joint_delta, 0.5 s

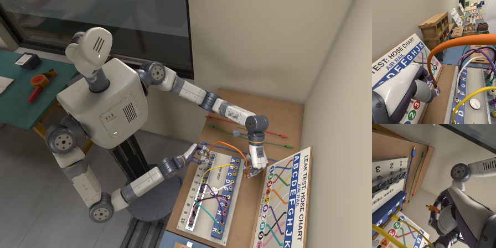R joints 30 14 -71 104 41 -23 -88, 416 213 163, 74 61 -27, -64 77 0, 2, tips 17 35 105, 19 57 108, 6 46 62, -10 44 56, -22 42 51. L joints 32 34 -12 90 68 -77 -5, 601 238 204, -9 -37 -92, -90 44 -9, 2, tips 16 -35 124, 16 -59 125, 7 -45 62, -10 -43 56, -22 -42 51. Torso joints 848. Base. Camera 782 -208 1203, -46 37 -81, 71 70 -8

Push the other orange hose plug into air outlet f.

R498498501500496498501498t502512494i503488493m500500500r500500500l500500500 L498501502501501502500499t503481493i503518493m500500500r500500500l500500500 B500500436
